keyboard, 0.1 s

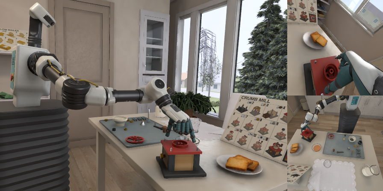R 155 262 784, 6 100 4, 79 -2 -62, 72, tips 15 -12 123, 15 106 124, 6 44 79, -10 40 65, -21 39 59. Base. Camera 1143, 0 12 99, 100 -3 0

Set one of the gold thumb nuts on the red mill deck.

> x1 middle 0 0 -2 ring 0 1 0
